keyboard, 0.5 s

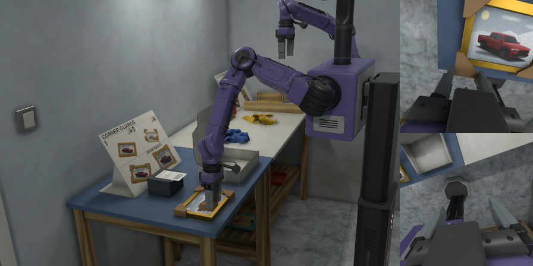R 381 240 1835, 0 100 0, 53 0 85, 94. L 13 679 1290, 0 100 0, 43 1 90, 51. Base. Camera 757, -2 31 95, 100 5 0

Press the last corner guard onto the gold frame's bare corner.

L> a1 f15 x3
